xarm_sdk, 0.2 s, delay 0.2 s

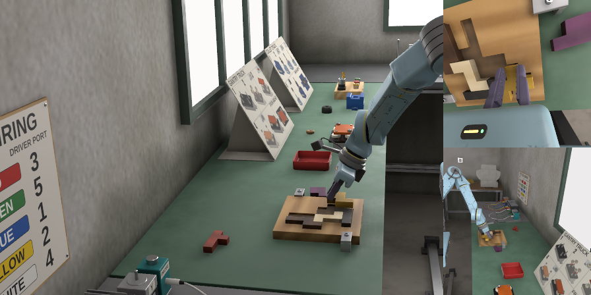R 460 129 56, 48 1 -88, 1 -100 0, 20. Base. Camera 344 1582 638, 25 -92 -30, -97 -25 -5
arm.set_servo_cartesian([460.0, 129.5, 56.4, -179.7, -28.5, 0.5])
arm.set_gripper_position(234)
base.move(0.0, 0.0, 0.0)

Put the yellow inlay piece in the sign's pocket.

arm.set_servo_cartesian([460.8, 130.6, 50.8, -179.9, -28.7, 0.6])
arm.set_gripper_position(0)
base.move(0.0, -0.2, 0.0)
